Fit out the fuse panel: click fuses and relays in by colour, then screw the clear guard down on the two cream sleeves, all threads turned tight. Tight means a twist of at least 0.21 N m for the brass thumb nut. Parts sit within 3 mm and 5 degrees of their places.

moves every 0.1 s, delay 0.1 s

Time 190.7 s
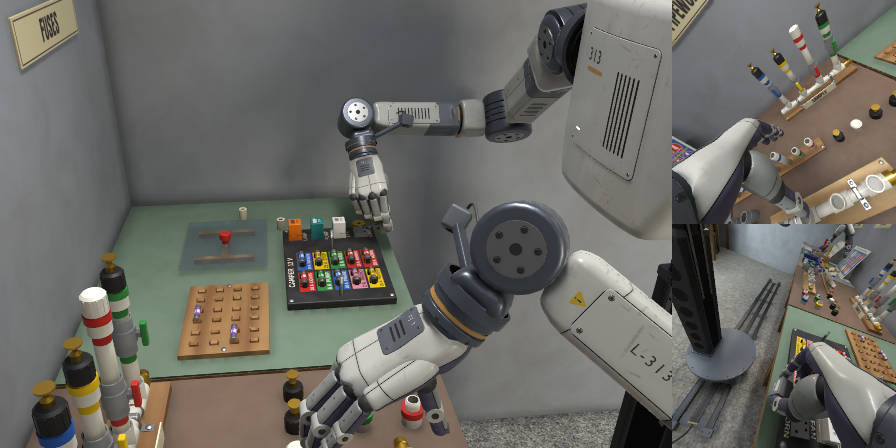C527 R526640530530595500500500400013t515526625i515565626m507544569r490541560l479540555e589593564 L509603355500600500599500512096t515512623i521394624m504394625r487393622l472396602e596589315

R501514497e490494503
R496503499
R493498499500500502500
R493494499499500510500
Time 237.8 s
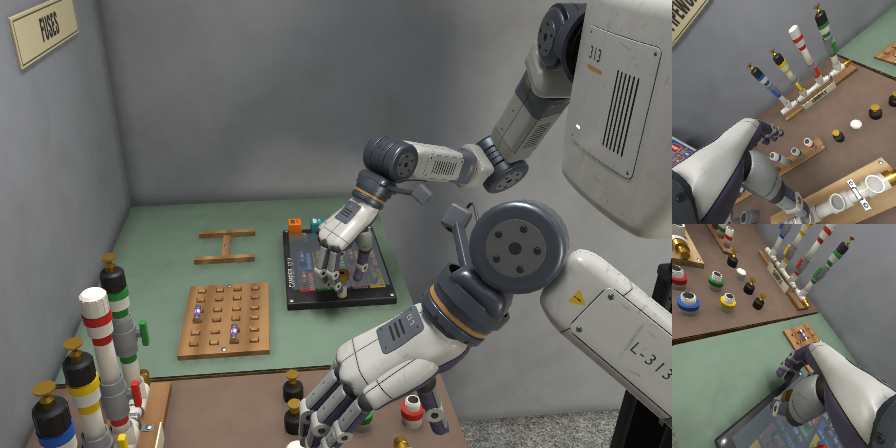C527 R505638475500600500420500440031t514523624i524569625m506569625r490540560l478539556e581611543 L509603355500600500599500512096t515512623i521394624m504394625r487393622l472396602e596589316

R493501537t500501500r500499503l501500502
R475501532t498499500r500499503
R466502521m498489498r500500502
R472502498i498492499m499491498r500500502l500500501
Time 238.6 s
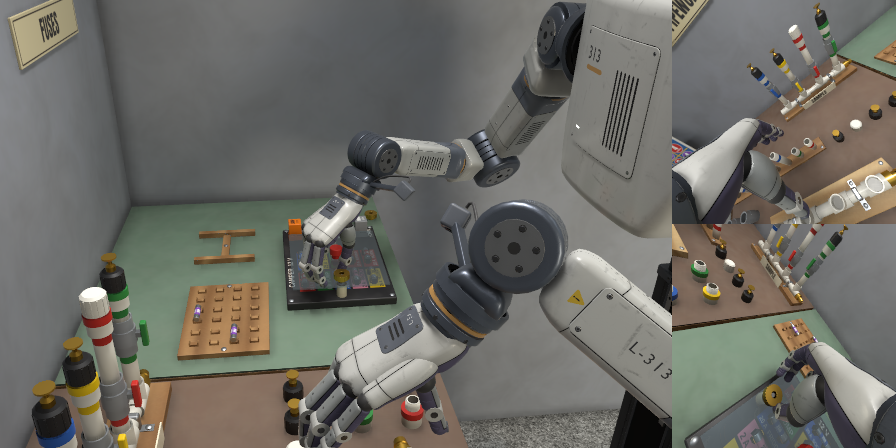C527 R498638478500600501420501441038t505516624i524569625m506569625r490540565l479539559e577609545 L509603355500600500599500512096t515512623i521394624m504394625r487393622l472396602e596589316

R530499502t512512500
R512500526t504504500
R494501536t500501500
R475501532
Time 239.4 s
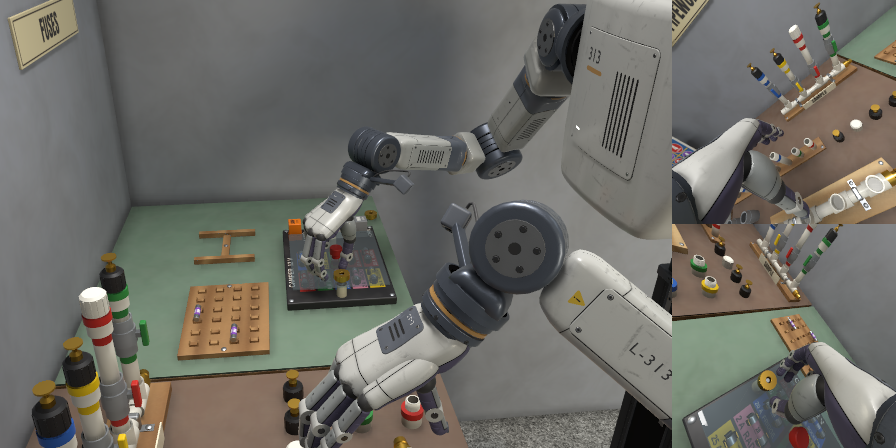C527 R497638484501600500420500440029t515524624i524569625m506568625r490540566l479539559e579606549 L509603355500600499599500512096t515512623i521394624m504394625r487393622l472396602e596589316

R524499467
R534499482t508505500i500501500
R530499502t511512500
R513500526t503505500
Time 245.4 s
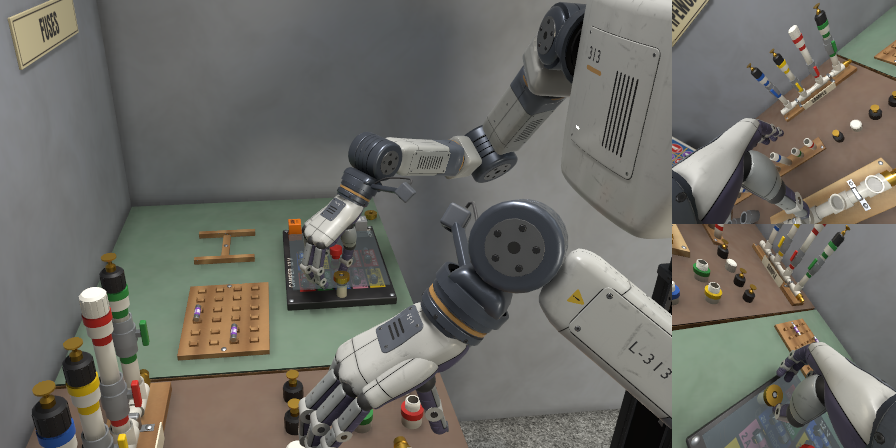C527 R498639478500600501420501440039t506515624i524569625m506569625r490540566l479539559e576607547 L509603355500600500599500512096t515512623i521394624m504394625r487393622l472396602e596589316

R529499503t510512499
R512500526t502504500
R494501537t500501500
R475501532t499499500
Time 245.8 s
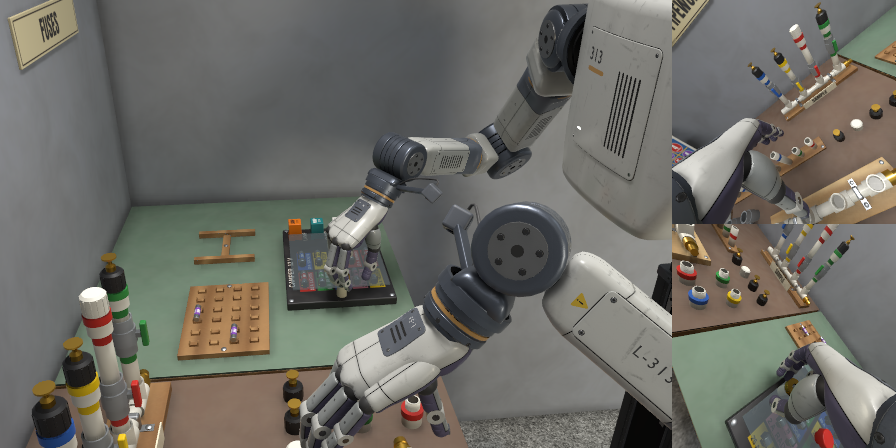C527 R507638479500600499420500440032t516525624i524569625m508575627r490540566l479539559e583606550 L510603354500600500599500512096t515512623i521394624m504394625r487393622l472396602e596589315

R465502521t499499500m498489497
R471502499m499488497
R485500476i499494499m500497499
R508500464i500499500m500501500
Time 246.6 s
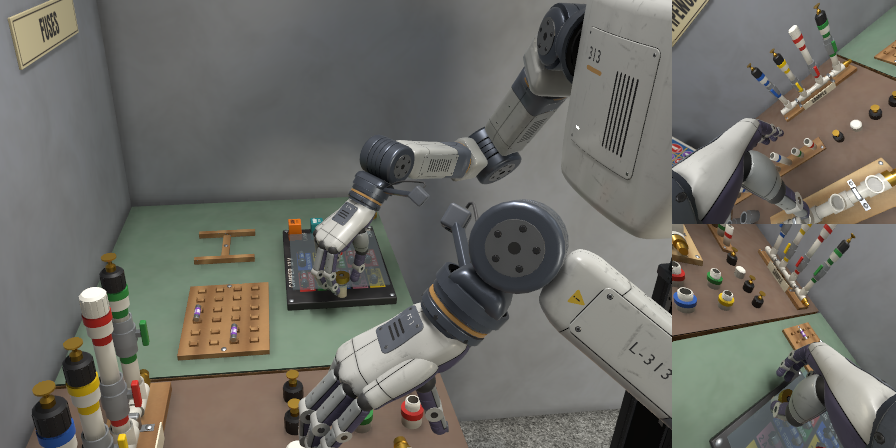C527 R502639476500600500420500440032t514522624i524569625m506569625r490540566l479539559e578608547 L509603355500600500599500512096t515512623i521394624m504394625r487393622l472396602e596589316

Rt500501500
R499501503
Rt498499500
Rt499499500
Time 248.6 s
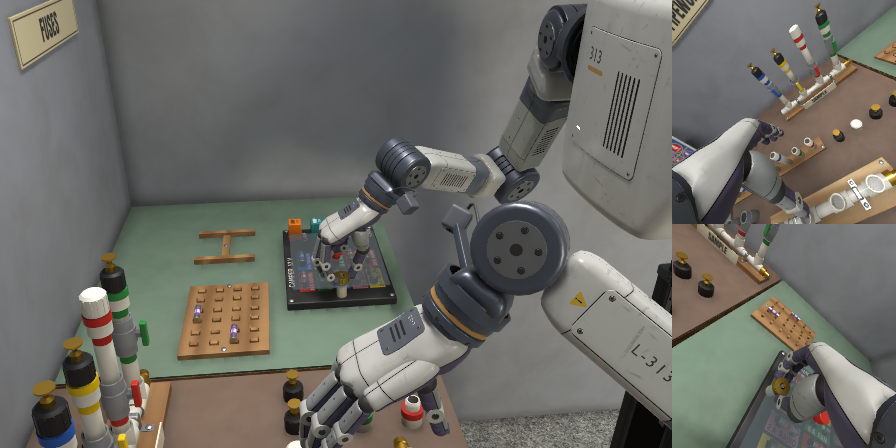C527 R502639480500600500401500485018t510531623i525562624m506565625r490540559l479539553e585615538 L509603355500600500599500512096t515512623i521394624m504394625r487393622l472396602e596589316

R500499501500513500500t512530487r500501498
hold
Rt513531487i497485495r499501499l500501499
hold
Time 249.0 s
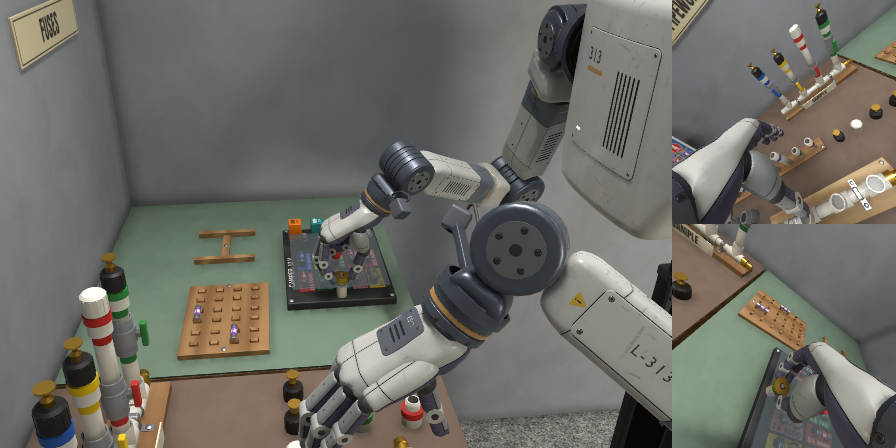C527 R502639480500600499400500499018t510531623i524563625m506565625r490541557l479540552e586618532 L509603355500600500599500512096t515512623i521394624m504394625r487393622l472396602e596589316

hold
R500500501501507500500t513531487r500502499
R500500501501514500500
R500500501500519500500
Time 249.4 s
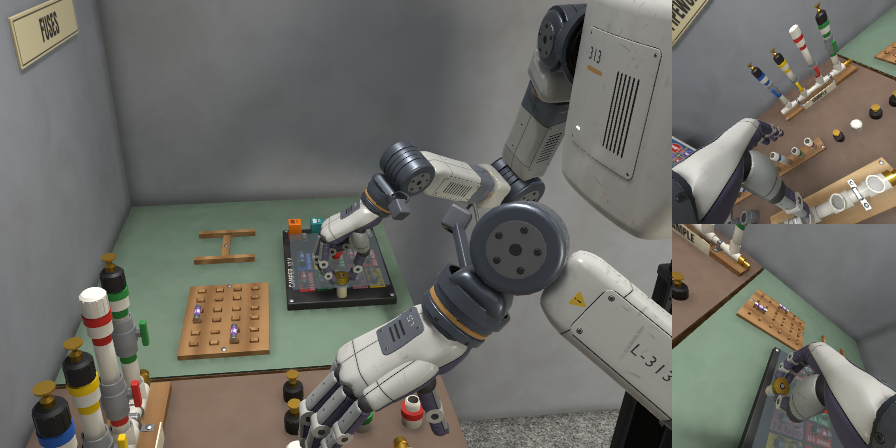C527 R502639480500600500400500504018t512530623i524563625m506565625r490542556l478541551e586618531 L509603355500600500599500512096t515512623i521394624m504394625r487393622l472396602e596589316

R500499501500519500500t510524492i498488496m500487495
R500499501500513500500t504508498i499496499m500495498
Rt500499500i500501500m500501500r500499500
Rt501497500i499504500m499503500
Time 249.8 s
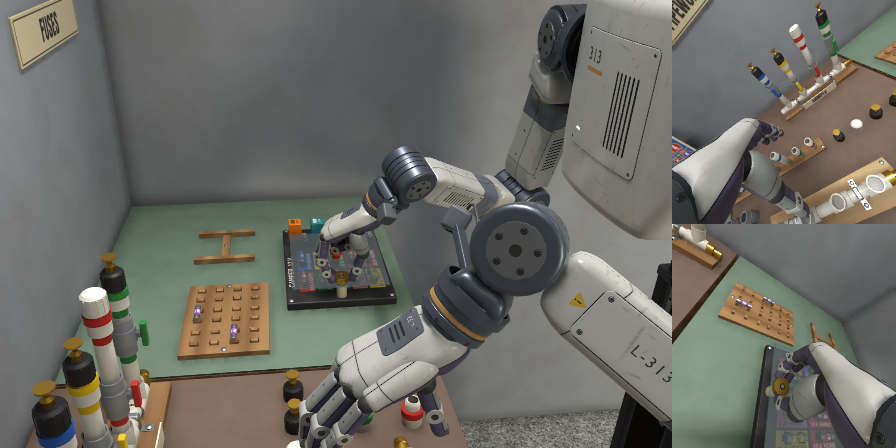C527 R502639480499600500403499523020t511529624i525563625m506566625r490543556l478541551e587621523 L509603355500600500599500512096t515512623i521394624m504394625r487393622l472396602e596589316

R500500501t501496500i499506500m499505500
Rt503492500i499509500m500508500r500500503l500500503
Rt503493500m501504500r500499503l500499503
Rt503496501i500503500r500498507l501498506
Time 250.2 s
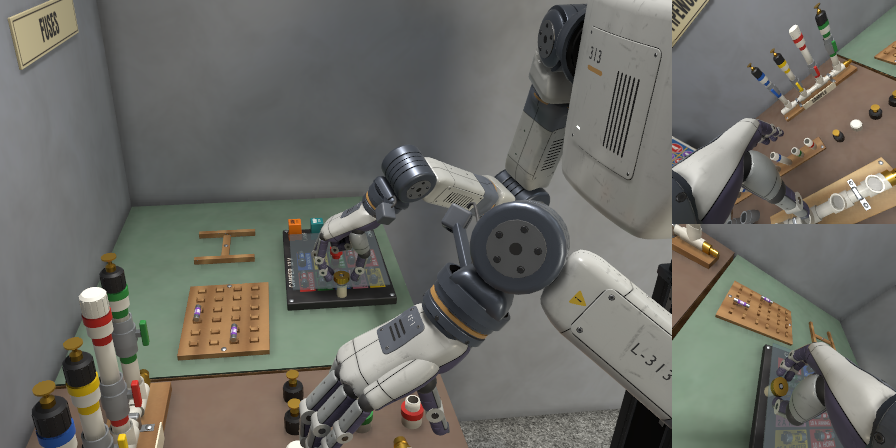C527 R502639481499600500403499524033t512523624i524571625m506572625r490542557l478541552e587621523 L509603355500600500599500512096t515512623i521394624m504394625r487393622l472396602e596589316

R500499500r500499505
R500493500r500500504l500500503
R501485503m500501500r500500502l500500502
R503481514500497500500r500500502l500500502
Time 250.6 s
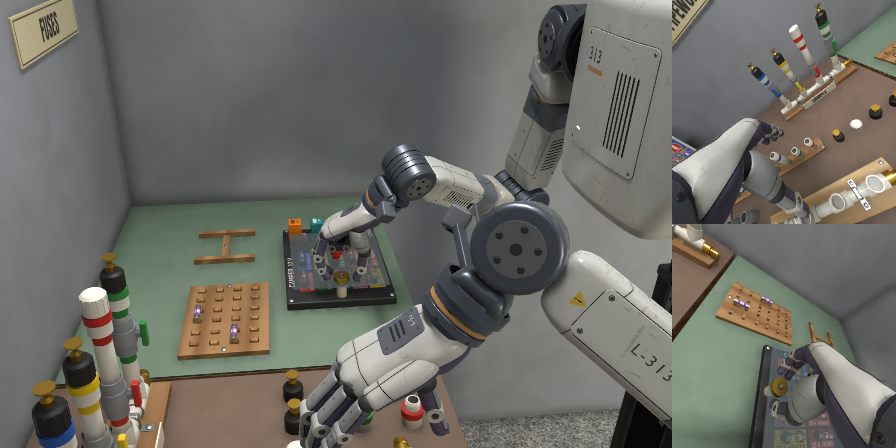C527 R502637480500600500403500524037t514521625i524572625m506572625r490541563l478540557e586621522 L509603355500600500599500512096t515512623i521394624m504394625r487393622l472396602e596589316

R506482530500494499500r500500502
R510485546500490499500r500500502
R512486557500488500500
R514490564500486500500
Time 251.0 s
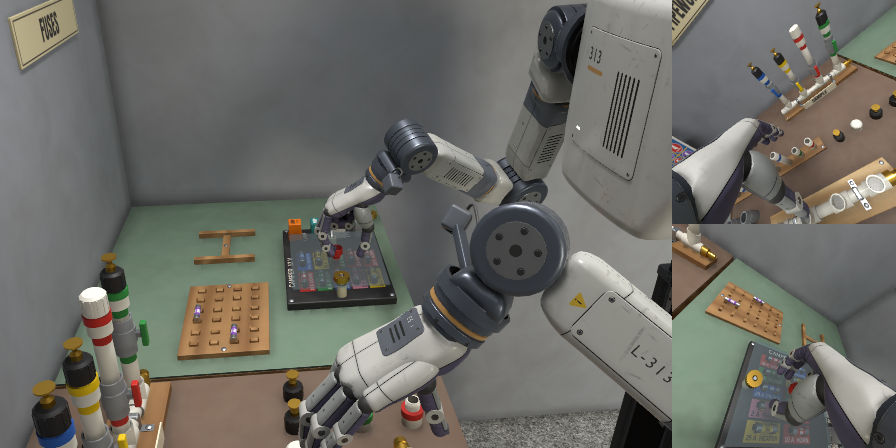C527 R504631493500600500401500515037t515521625i524572625m506573625r490540566l478539559e588618531 L509603355500600500599500512096t515512623i521394624m504394625r487393622l472396602e596589316

R514494564500486500500
R514497564500487500500
R514499565500487500500
R514500564500487500500e541460529
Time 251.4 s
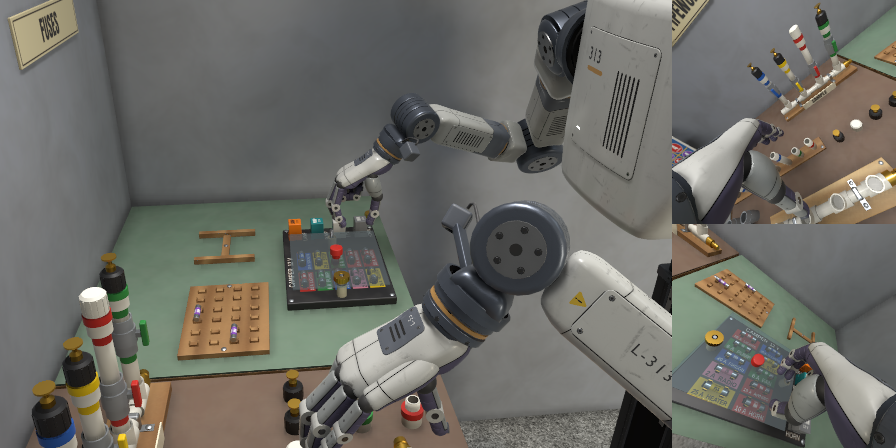C527 R509628517500600500400500497037t515521625i524572625m506573625r490540566l478539559e603604552 L509603355500600500599500512096t515512623i521394624m504394625r487393622l472396602e596589316

R514502564500486500500e536464521
R514506563500487500500
R513511563500487500500
R513520561500488500500
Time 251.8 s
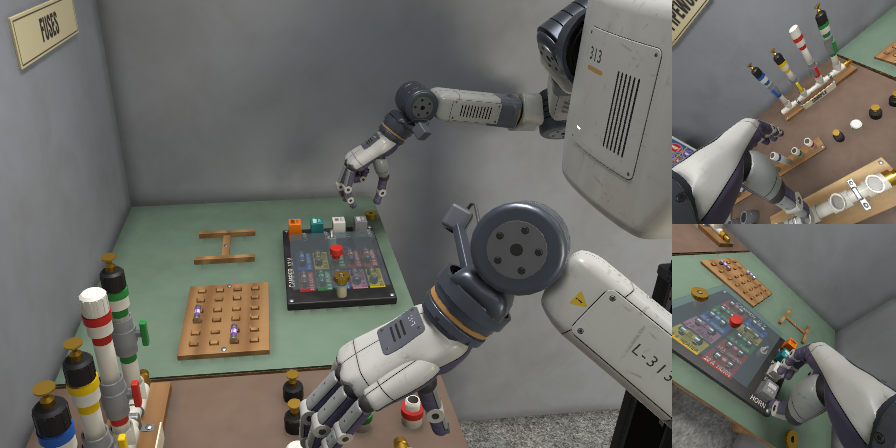C527 R514630541500600500402500480037t515521625i524572625m506573625r490540566l478539559e616590562 L509603355500600500599500512096t515512623i521394624m504394625r487393622l472396602e596589316

R512526557500488500500
R510529546500490500500
R507526535500492500500
R504517518
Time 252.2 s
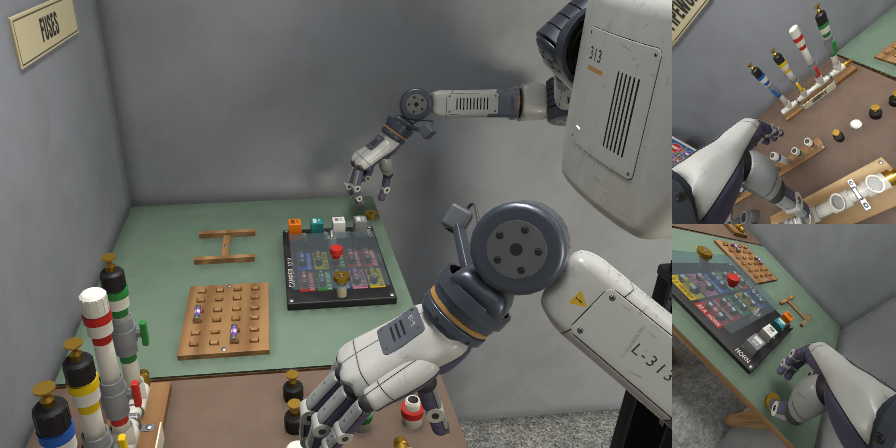C527 R518639562500600499406500466037t515521625i524572625m506573625r490540566l478539559e621584564 L509603355500600500599500512096t515512623i521394624m504394625r487393622l472396602e596589316

hold
R500501500
R500500500501500500500
hold
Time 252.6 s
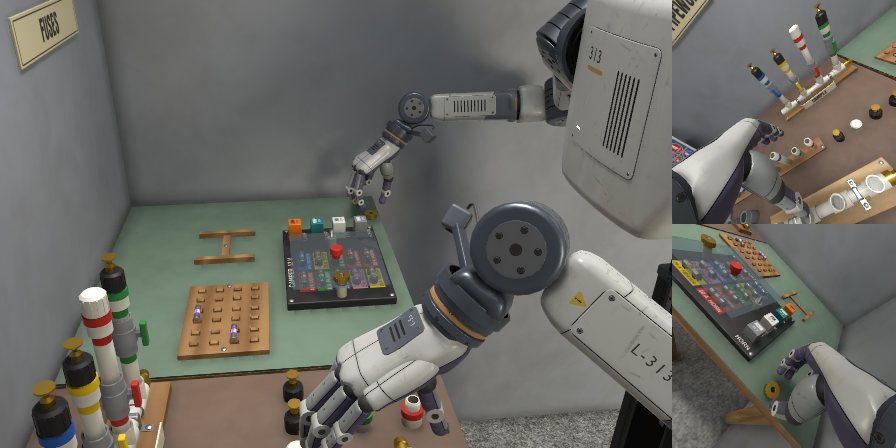C527 R519642565500600499407500464037t515521625i524572625m506573625r490540566l478539559e620584564 L509603355500600500599500512096t515512623i521394624m504394625r487393622l472396602e596589316

hold
R500503499
R500506499500499500500
R499511499
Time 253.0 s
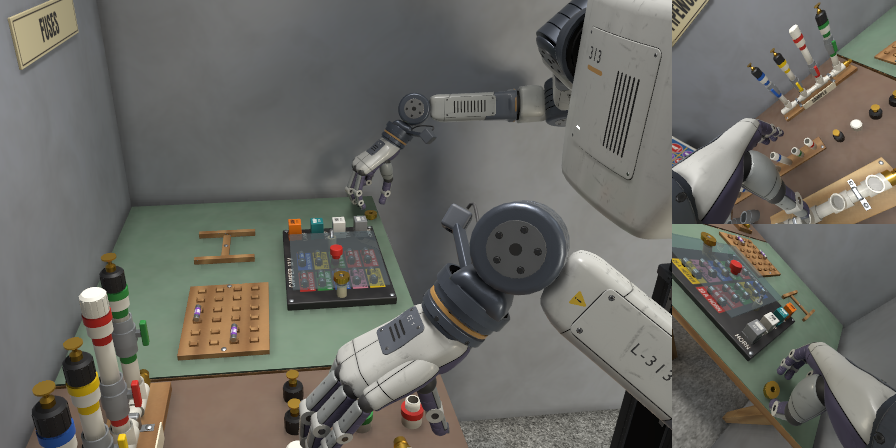C527 R518643565500600500407500463037t515521625i524572625m506573625r490540566l478539559e620584564 L509603355500600500599500512096t515512623i521394624m504394625r487393622l472396602e596589316

R499514500
R500514500
R501513500
R500508500
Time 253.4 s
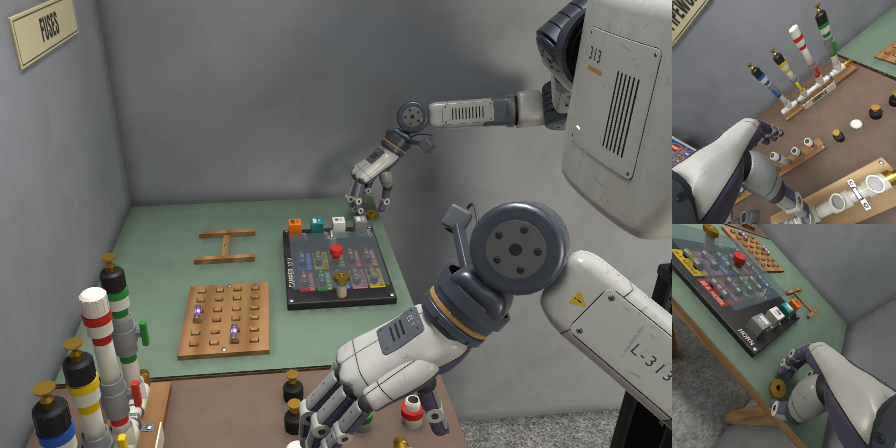C527 R518648565500600500407500463037t515521625i524572625m506573625r490540566l478539559e619586564 L509603355500600500599500512096t515512623i521394624m504394625r487393622l472396602e596589316

R500505500t500506500i500496500m500495500
hold
R500501500t500506500i500496500m500495500
Rt500505500i500496500m500495500
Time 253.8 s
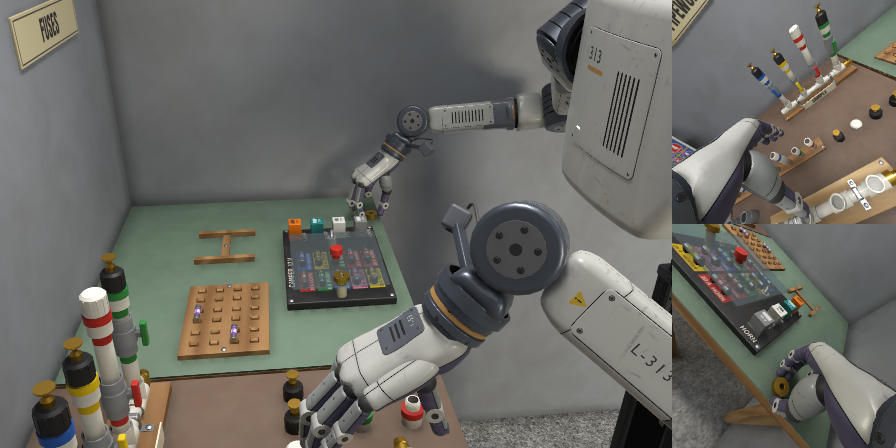C527 R518649565500600500407500463028t515526625i524569625m506569625r490540566l478539559e619587563 L509603355500600500599500512096t515512623i521394624m504394625r487393622l472396602e596589316

Rt500505500i500496500m500495500
Rt500505500i500496500m500494500
Rt500502499i499500500m500499499
Rt501507497i499498499m500497498r500500499
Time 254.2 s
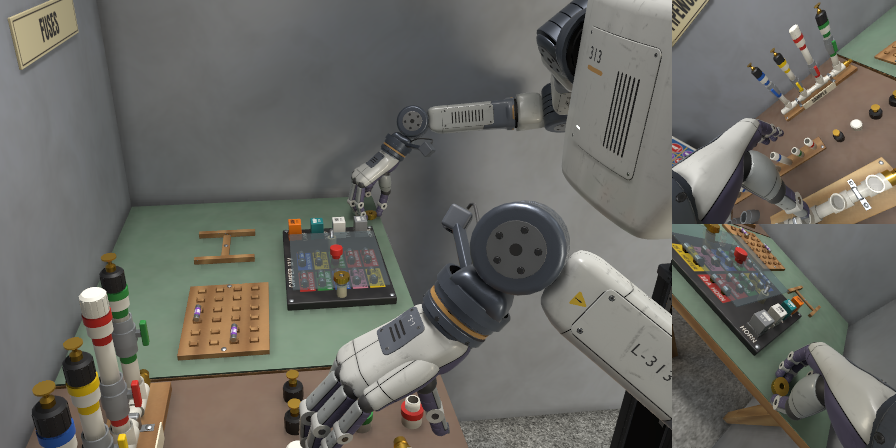C527 R518649565500600500407500463023t515528625i524566626m506565626r490540566l478539559e619587563 L509603355500600500599500512096t515512623i521394624m504394625r487393622l472396602e596589316

Rt501513496i499496498m500495497r500500497l501500497
Rt501516495i499493498m499492497
R500499500t501514496r500500497
R500495500r500500497l501500498
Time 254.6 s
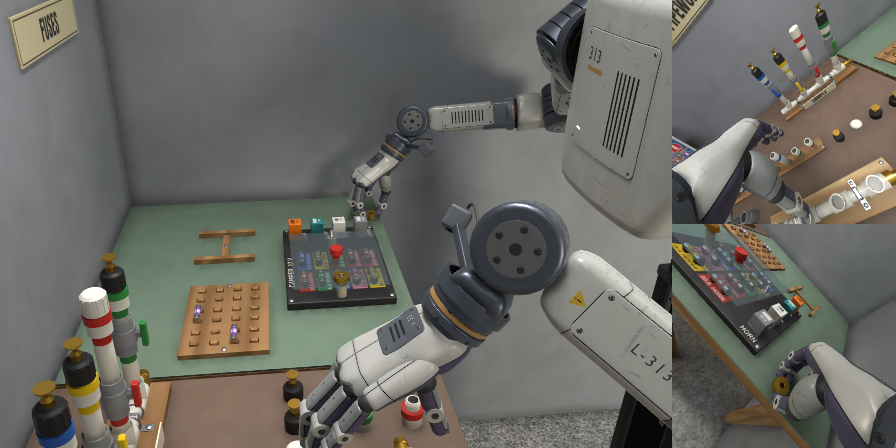C527 R518649565500600500407500463021t515530624i523566625m506565625r490540563l479539557e619587563 L509603355500600500599500512096t515512623i521394624m504394625r487393622l472396602e596589316

R499488499l501500498
R496476494500497500500r500500497l500500498
R492465486500493500500r500500497l500500498
R485457473500486501500
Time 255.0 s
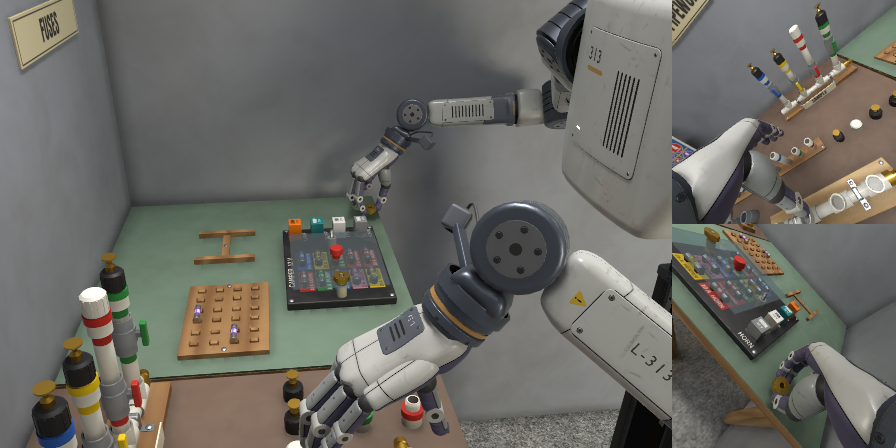C527 R517644563500600500408500461021t515530624i523566625m506565625r490540560l479539554e619586564 L509603355500600500599500512096t515512623i521394624m504394625r487393622l472396602e596589316

R480457461500480500500t500513497r500501497l500501498
R473467450500473500500
R470482445500470500500
R469495444500470500500r499501499l500501499
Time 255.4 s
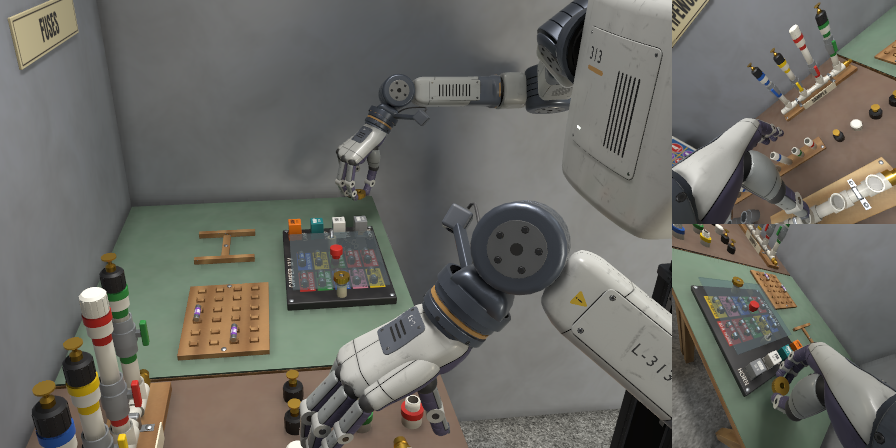C527 R510629548500600501422500437021t515530624i523566625m506565625r491541557l479540552e610580570 L509603355500600500599500512096t515512623i521394624m504394625r487393622l472396602e596589316

R471503448499473500500
R475510455499476500500
R479516462499480500500t499514496r500501499l500501499
R485516472500485500500
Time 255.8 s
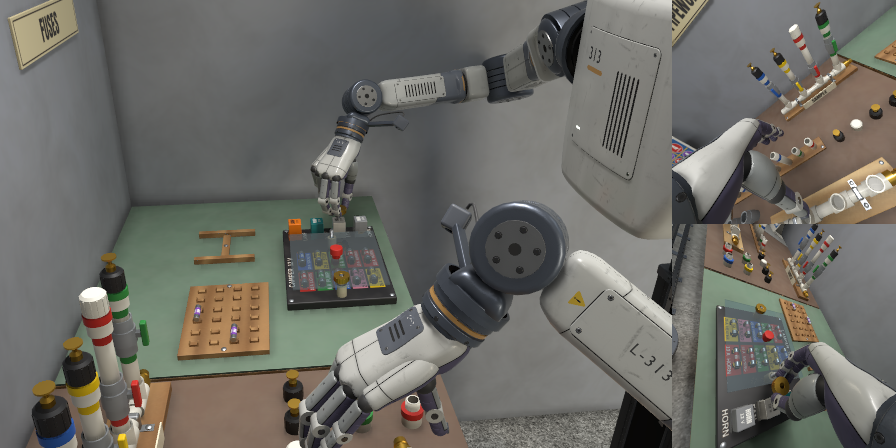C527 R500631529500600500449500414021t515530624i523566625m506565625r490542557l478541551e589575574 L509603355500600500599500512096t515512623i521394624m504394625r487393622l472396602e596589316

R492510485
hold
hold
hold
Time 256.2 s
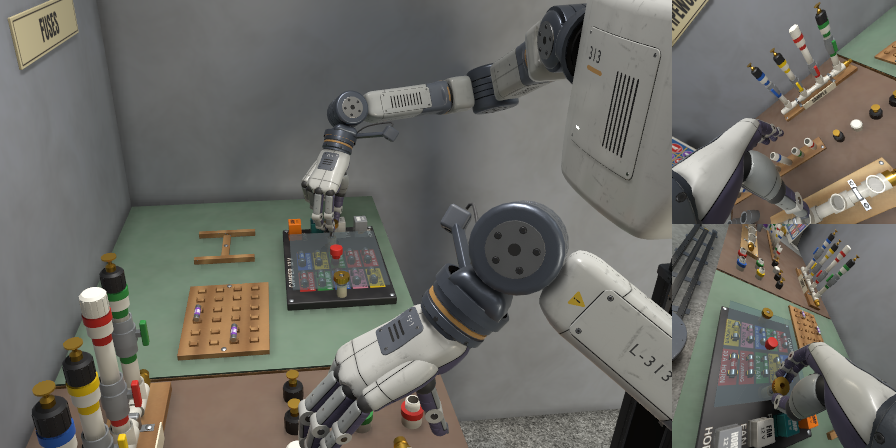C527 R497634524500600501457501410020t514530624i523566625m506565625r490542556l478542551e581580571 L509603355500600500599500512096t515512623i521394624m504394625r487393622l472396602e596589316

R499502500
R499504500
R500506501
R500506501
